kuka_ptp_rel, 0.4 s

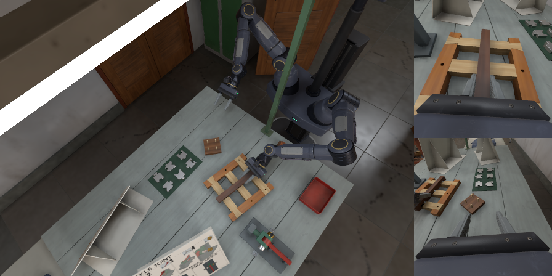R joints 72 39 71 128 43 -25 81, 506 -245 180, 79 21 -57, 26 -97 0, 60. L joints 24 65 37 97 37 -45 102, 656 147 47, 78 -1 -63, -1 -100 0, 30. Torso joints 574. Base. Camera 953 365 1251, -21 -41 -89, -80 60 -8

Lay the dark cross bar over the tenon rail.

L: PTP_REL {A1 0.04, A2 0.52, A3 -0.13, A4 -0.22, A5 -0.54, A6 -0.07, A7 0.26}
L: GRIP(0.1)
